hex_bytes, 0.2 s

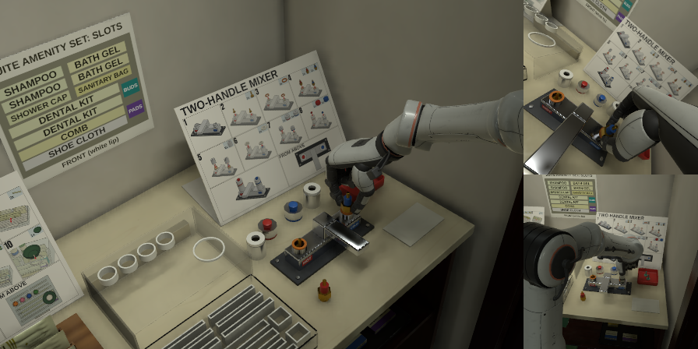R 146 881 946, -1 100 -2, -72 1 70, 8, tips 21 45 176, 23 87 178, 9 63 90, -14 60 80, -31 59 72. Base. Camera 964, -4 64 77, 100 6 0

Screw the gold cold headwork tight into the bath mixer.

7F780280C7F97FB9CDFFF8008008008008008008008008007F68147F6800800800800800800
